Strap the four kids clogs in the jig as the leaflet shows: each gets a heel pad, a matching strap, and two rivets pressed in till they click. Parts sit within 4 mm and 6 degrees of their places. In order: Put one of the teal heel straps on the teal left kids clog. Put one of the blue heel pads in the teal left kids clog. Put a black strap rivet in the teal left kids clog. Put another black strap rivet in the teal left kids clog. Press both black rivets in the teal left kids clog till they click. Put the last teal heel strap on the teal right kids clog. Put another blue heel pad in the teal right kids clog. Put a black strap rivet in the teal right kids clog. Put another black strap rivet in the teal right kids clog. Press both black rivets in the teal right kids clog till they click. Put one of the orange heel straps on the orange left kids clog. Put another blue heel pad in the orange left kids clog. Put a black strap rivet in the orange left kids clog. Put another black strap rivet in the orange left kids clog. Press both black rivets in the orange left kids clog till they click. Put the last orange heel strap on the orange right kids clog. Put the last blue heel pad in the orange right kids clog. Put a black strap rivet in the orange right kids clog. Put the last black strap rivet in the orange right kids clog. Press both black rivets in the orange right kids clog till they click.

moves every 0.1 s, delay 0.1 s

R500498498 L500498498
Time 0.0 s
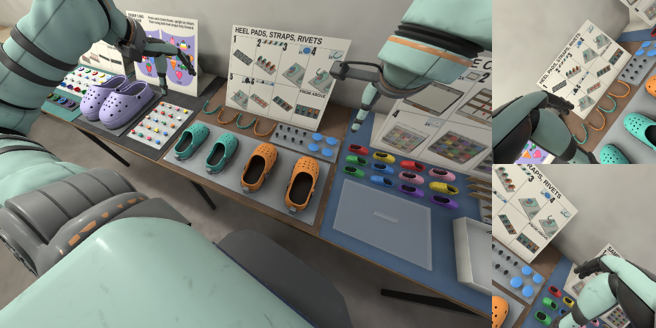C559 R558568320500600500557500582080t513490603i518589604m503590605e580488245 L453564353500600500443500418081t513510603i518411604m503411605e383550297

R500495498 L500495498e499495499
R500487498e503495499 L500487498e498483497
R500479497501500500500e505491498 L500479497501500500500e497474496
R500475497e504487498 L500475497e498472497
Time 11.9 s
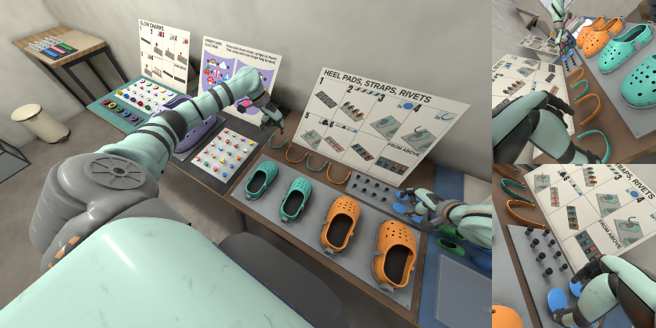C557 R622638299501600507516493598029t513511604i513569605m505537563e626563207 L522624371499600499408500539047t513501604i512421606m505463563e444581335

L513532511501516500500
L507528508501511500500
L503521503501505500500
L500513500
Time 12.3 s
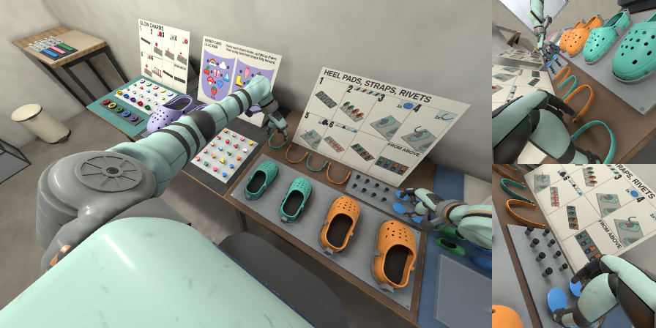C557 R621638299501600507516493598029t513511604i513569605m505537563e625563206 L527637375500600499418501557047t513501604i512421606m505463563e464582335

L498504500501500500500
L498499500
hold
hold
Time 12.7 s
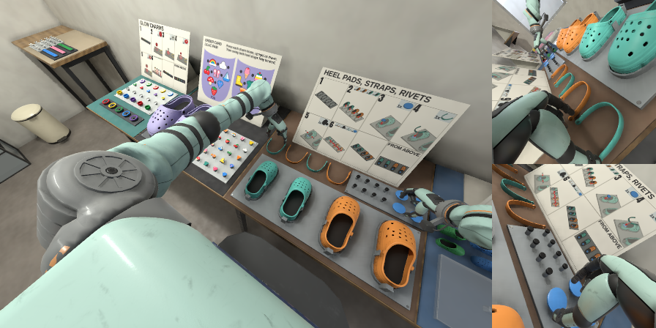C557 R622638299501600507516493598029t513511604i513569605m505537563e626563207 L527640375500600500418500557047t513501604i512421606m505463563e468582334

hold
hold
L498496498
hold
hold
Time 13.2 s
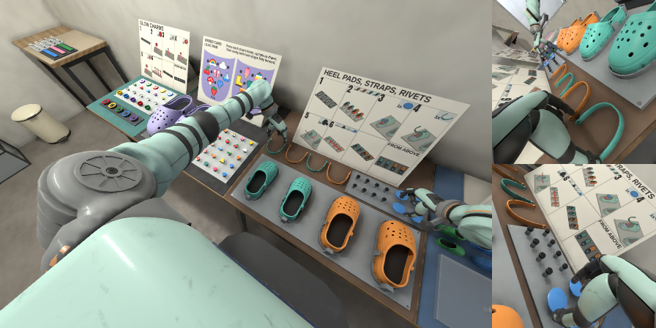C557 R622638299501600507516493598029t513511604i513569605m505537563e626563207 L527639375500600500418500557047t513501604i512421606m505463563e467582334

hold
L496498492
L492498484500499500500
L491499482
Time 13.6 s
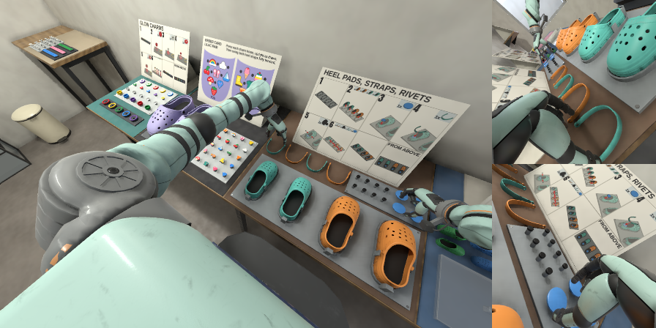C557 R621638299501600507516493598029t513511604i513569605m505537563e625563207 L526639373500600500418500557047t513501604i512421606m505463563e464583334

L493498485
L496498492
L499499497
hold
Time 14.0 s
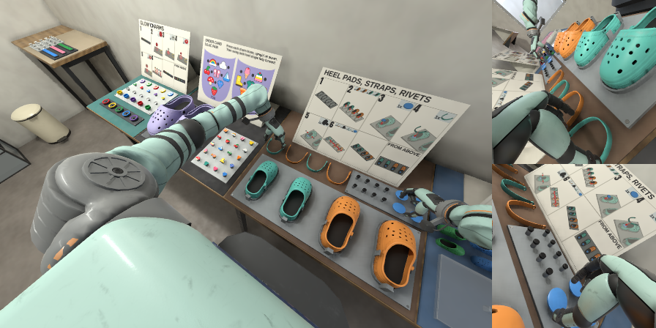C557 R622638299501600507516493598029t513511604i513569605m505537563e626563207 L524639368500600500417500556047t513501604i512421606m505463563e456587333

hold
R499506499 L499506499
R499513499 L499514500
R499513500 L499515500
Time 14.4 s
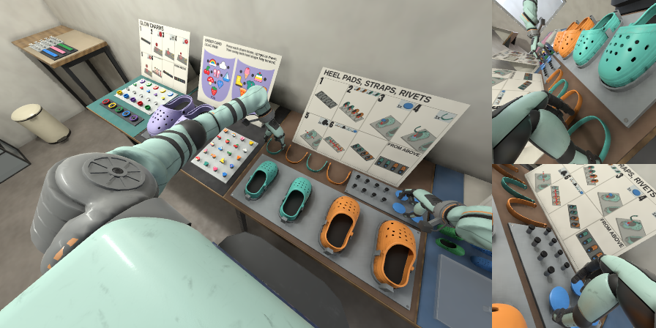C557 R622641299501600507516493598029t513511604i513569605m505537563e625565207 L524643368500600500418500557047t513501604i512421606m505463563e458588332

R499510500500501500500 L499512500
R499506499 L500506499501499500500
hold
hold
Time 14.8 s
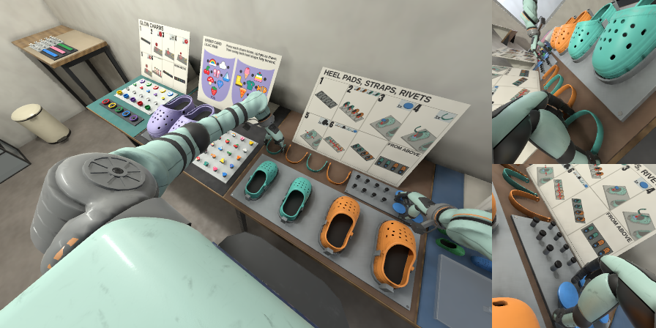C557 R621645299501600507517493598029t513511604i513569605m505537563e624568208 L524646369500600500417500556047t513501604i512421606m505463563e458589331

hold
Rt500503500i500497500 Lt500497500i500502500
Rt500506500i500495500 Lt500495500i500504500
Ri500495500 L499499499
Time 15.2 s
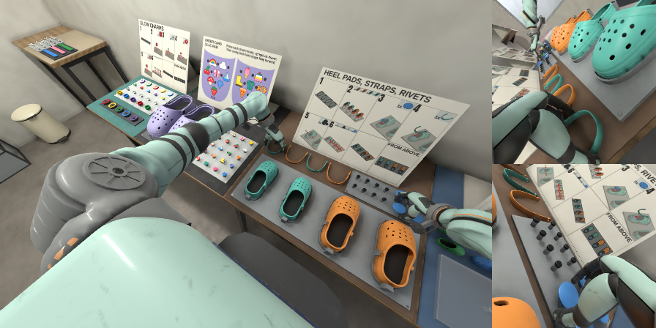C557 R622644299501600507517493598026t513513604i513566605m505537563e624568208 L524646369500600500417500556044t513499605i513422606m505463563e459589331

Rt500505500i500496500 Lt500495500i500504500
Rt500504500i500496500 Lt500497500i500502500m500500499
Lt500495501i500504501m500500497
Rt500502500i500498500m500500499
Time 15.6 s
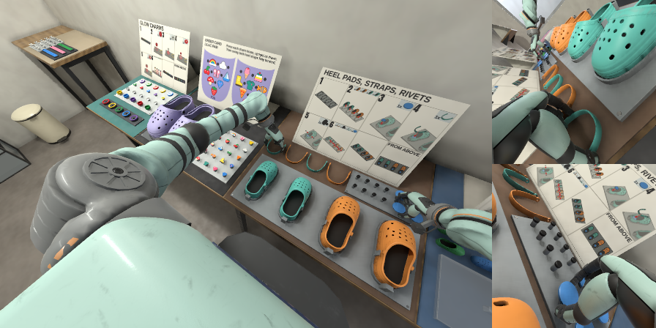C557 R622644299501600507517493598020t513517604i513563605m505537563e624568208 L524647369500600500417500556042t513497604i512423605m505463562e459589331

Rt500504500i500496500m500500497 Lt500494500i501506500m500500497
R499497499t500504499 L499497499m500500497
R498490499t500506499i500495499m500500497 L499492499t500495500
R497481499i500494499m500500497 L499485498m500500497
